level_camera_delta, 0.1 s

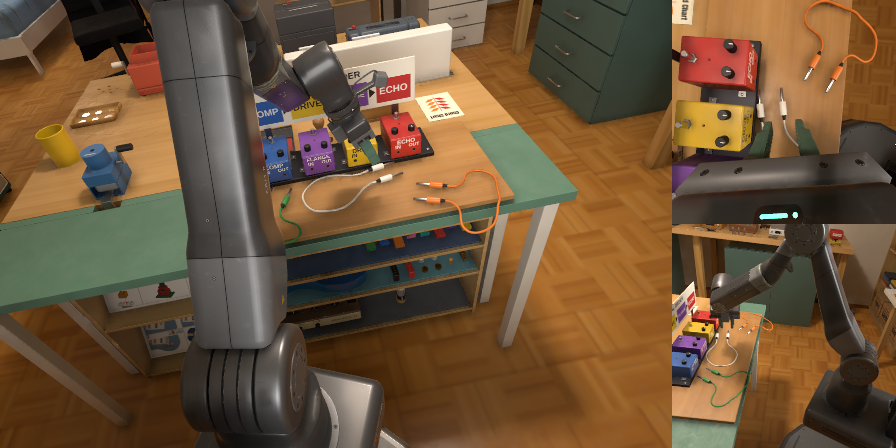R 8 525 738, 34 93 11, 32 0 -95, 32. Camera 631, -9 70 71, 99 13 0

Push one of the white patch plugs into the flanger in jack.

R506515502500499500500
